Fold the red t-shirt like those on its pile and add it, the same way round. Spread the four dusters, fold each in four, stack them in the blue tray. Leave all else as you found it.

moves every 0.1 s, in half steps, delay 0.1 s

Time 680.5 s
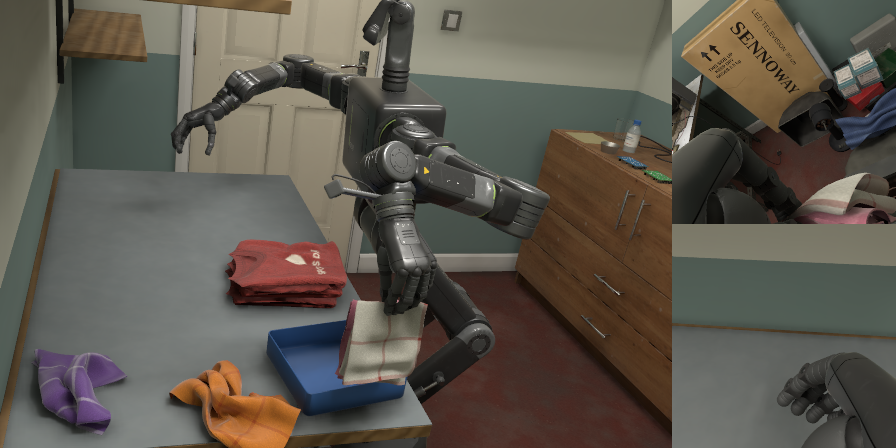C524 R426658696503582443400499494060t515509625i521584626m504585625r488585622l472587609e485619796 L542642492500600500457500590001t515466625i521451625m508451626r487452622l473451609e599615549

hold
hold
hold
hold
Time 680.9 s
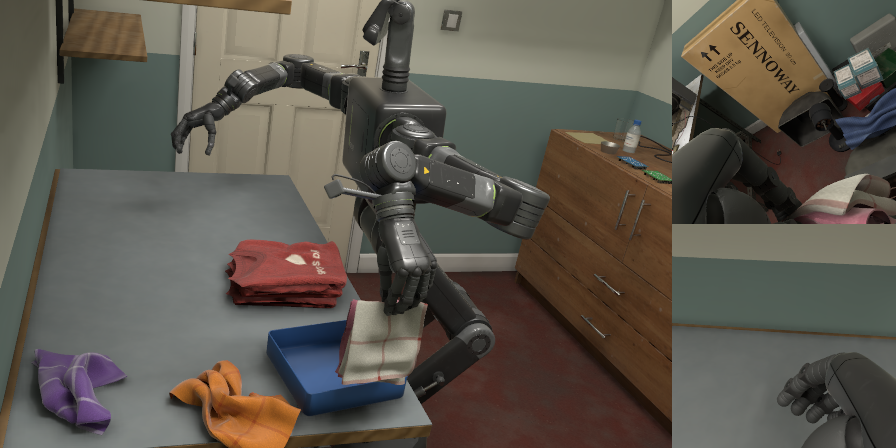C524 R426658696503582443400499494060t515509625i521584626m504585625r488585622l472587609e485619796 L542642492500600500457500590001t515466625i521451625m508451626r487452622l473451609e599615549

hold
L503500495
L506504485
L509506480
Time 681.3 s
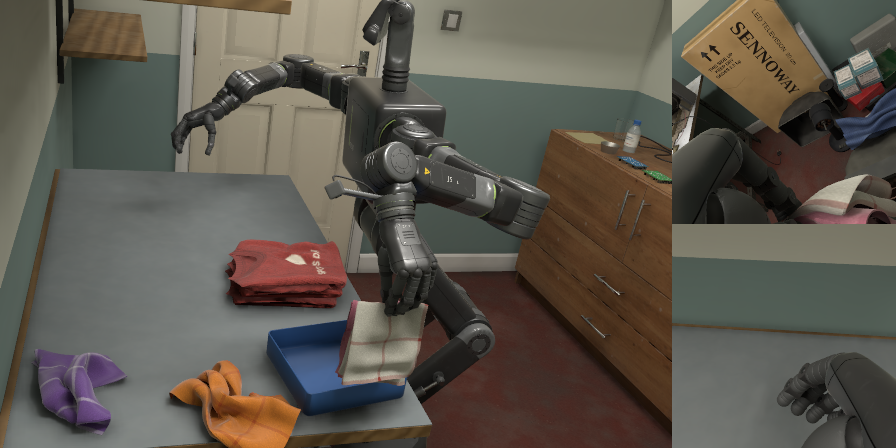C524 R426658696503582443400499494060t515509625i521584626m504585625r488585622l472587609e485619796 L542642491500600500457500590001t515466625i521451625m508451626r487452622l473451609e599615549

L508508479
L508510482e498508499
L506514482
L504516489
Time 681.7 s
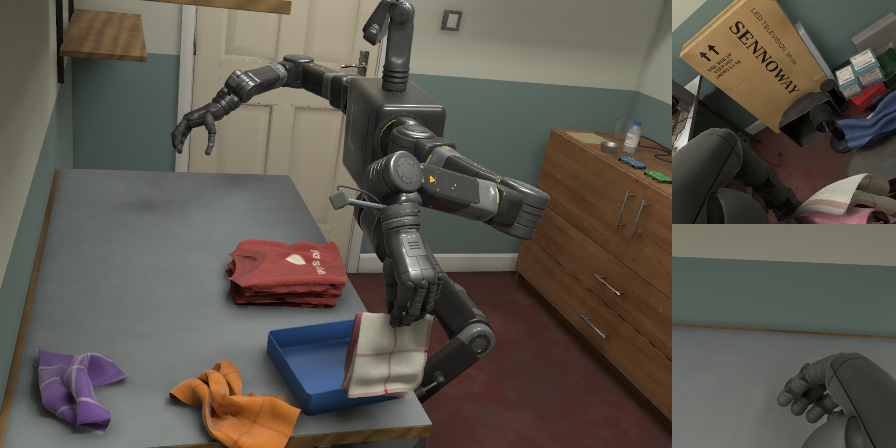C524 R426658696503582443400499494060t515509625i521584626m504585625r488585622l472587609e485619796 L545645486500600500457500590001t515466625i521451625m508451626r487452622l473451609e599616549

L502520492500498500500
L502526497
L499532497500500500500
L499530497
